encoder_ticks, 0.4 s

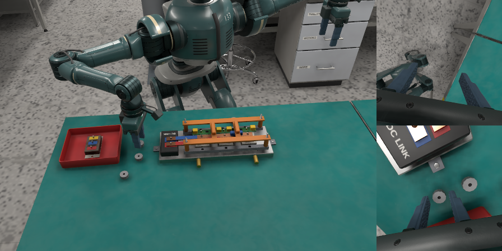R joints 93 95 -88 124 -87 94 -23, 316 -411 31, 0 1 -100, 78 -62 0, 37. L joints 131 70 -100 109 114 -111 110, 362 339 207, 0 -3 -100, 92 -38 1, 80. Torso joints 242. Base. Camera 1084 -616 780, -66 34 -67, 49 87 -4
3102,3128,1046,3455,1054,3113,1789,37,3536,2849,909,3287,3348,783,3296,80,242,0,0,2048

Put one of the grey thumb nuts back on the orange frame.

3084,3131,1032,3457,1037,3086,1786,37,3537,2849,909,3287,3348,783,3296,80,242,0,0,2048
